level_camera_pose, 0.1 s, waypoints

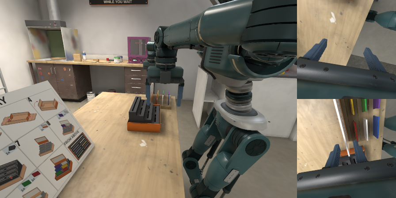R 26 231 947, 0 100 0, 99 0 -13, 34. L 57 193 483, 1 100 0, 100 -1 -7, 94. Base. Camera 399, 1 36 93, 100 -2 0
R507558487500600500599500487034 L514548371501600500600499493094 B500500500

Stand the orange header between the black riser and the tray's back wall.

R507566488 B500500501
